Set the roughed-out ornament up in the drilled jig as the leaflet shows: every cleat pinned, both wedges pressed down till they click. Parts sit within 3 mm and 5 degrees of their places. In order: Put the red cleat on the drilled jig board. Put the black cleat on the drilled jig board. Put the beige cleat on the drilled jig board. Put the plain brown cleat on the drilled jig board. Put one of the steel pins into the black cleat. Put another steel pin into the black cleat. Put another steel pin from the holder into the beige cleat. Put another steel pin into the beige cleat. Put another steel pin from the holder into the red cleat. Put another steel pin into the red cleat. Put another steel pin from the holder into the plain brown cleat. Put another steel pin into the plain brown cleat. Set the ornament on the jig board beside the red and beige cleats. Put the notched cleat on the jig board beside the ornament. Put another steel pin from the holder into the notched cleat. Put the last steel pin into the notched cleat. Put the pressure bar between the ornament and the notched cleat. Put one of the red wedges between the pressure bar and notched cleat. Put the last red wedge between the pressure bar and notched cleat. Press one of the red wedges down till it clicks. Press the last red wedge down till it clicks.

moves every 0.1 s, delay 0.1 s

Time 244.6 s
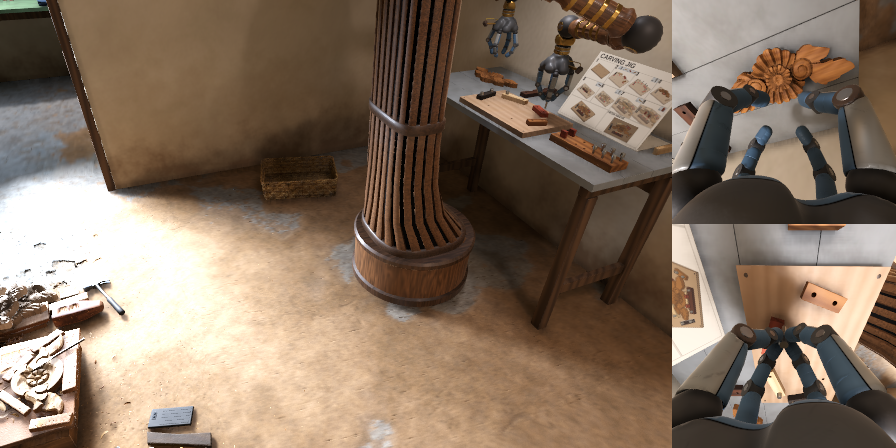C535 R724673729499600499408499538011t500485678i515500678m500515679r485500679e733586623 L716667876500600500426500567062t500541679i541500679m500459679r459500678e611590875

R491498551501499499500
R491498550
R491499550
R491501547
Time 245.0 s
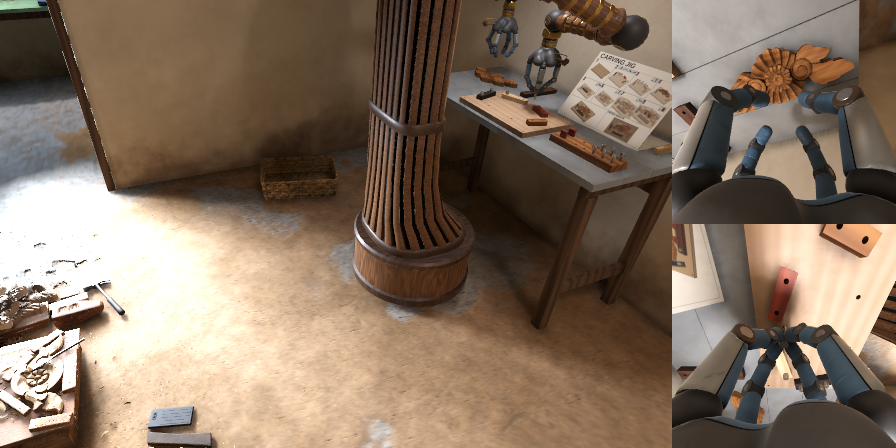C535 R721672752500600499407500538011t500485678i515500678m500515679r485500679e738590647 L716667876500600500426500567062t500541679i541500679m500459679r459500678e611590875

R492504542e500503545
R495508529
R497510515i492500496r509500495
R499506505
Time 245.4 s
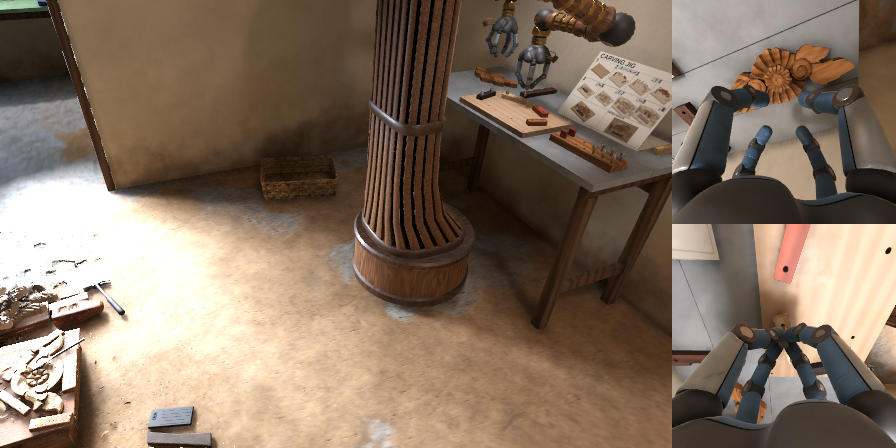C535 R718675769500600499407500538011t500485678i515500678m500515679r485500679e738592667 L716667876500600500426500567062t500541679i541500679m500459679r459500678e611590875

R500501500
hold
hold
hold
